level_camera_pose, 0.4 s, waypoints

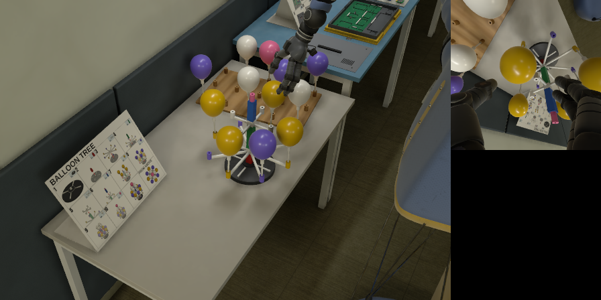R 187 1066 1576, -43 90 -9, 24 1 -97, 112, tips 0 -68 176, 15 66 178, -15 66 178. Base. Camera 2138, 0 67 74, 100 1 0
R547767644457590491524501403112t500500500i500500500m500500500 B500500500

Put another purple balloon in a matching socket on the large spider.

R554771682459590487531500405113
